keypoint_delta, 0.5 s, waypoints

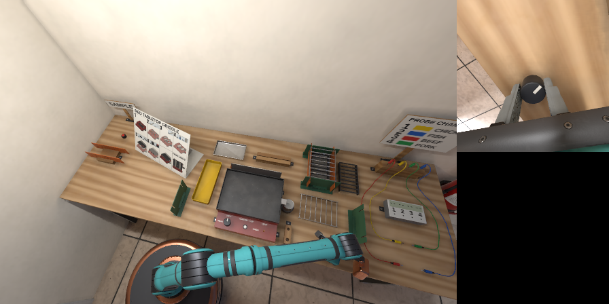R 383 1085 89, 0 100 0, 48 0 88, 35. Base. Camera 1957, -6 86 52, 100 7 0

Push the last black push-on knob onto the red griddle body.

R451410515515499531485499468 B500500500
